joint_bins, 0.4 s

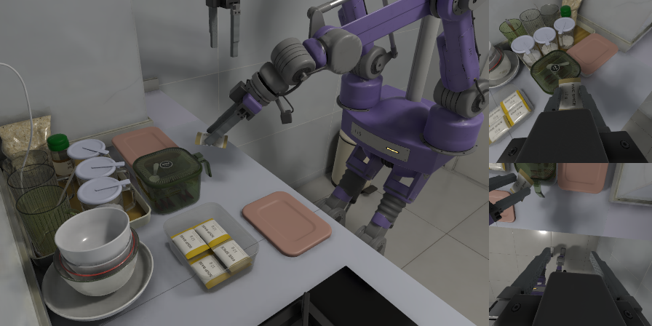R joints 0 27 63 0 82 0, 541 -179 279, 0 0 -100, 0 -100 0, 80. L joints -9 29 98 27 46 -42, 680 -20 144, 54 -43 -72, -62 -79 0, 36. Torso joints 283. Camera 1054 594 546, -50 -66 -55, -81 59 3

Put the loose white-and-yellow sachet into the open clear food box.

128 128 128 128 128 128 255 145 138 123 95 111 184 115 128
